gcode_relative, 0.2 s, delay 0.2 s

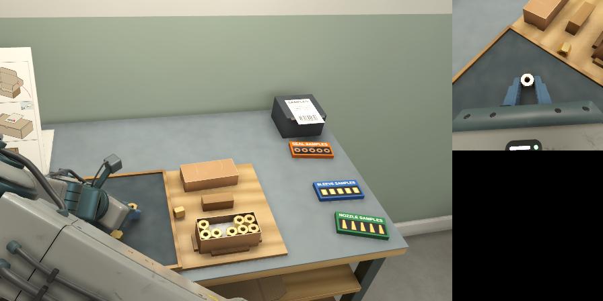R 558 169 833, 44 -50 -74, -75 -66 0, 24. Base. Camera -36 171 1509, 72 -25 -65, -25 -96 9

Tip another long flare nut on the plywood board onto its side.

G91 G1 X0.0 Y0.0 Z0.0 A0.0 B0.0 C0.0 S17.8
